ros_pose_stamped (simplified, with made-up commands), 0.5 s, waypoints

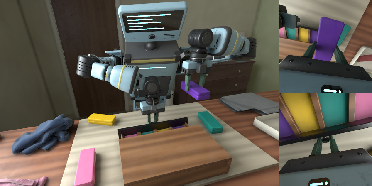R 458 -29 853, 0 0 -100, 20 -98 0, 25. L 458 162 1039, 0 0 -100, -19 98 0, 58. Base. Camera 1052 -84 1277, -92 -1 -39, 1 100 -5
right_pose: {position: {x: 0.4578, y: -0.0288, z: 0.8532}, orientation: {x: 0.995, y: 0.102, z: -0.003, w: 0.000}}
right_gripper: {position: 0.0248}
left_pose: {position: {x: 0.4580, y: 0.1619, z: 1.0389}, orientation: {x: 0.097, y: -0.995, z: 0.001, w: 0.002}}
left_gripper: {position: 0.0575}
base: {forward: 0.0000, left: 0.0000, turn_left: 0.000}

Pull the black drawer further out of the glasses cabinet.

right_pose: {position: {x: 0.4400, y: -0.0327, z: 0.8532}, orientation: {x: 0.995, y: 0.102, z: -0.003, w: 0.000}}
right_gripper: {position: 0.0175}
left_pose: {position: {x: 0.4580, y: 0.1619, z: 1.0393}, orientation: {x: 0.097, y: -0.995, z: 0.001, w: 0.002}}
left_gripper: {position: 0.0526}
base: {forward: 0.0000, left: -0.0002, turn_left: 0.000}
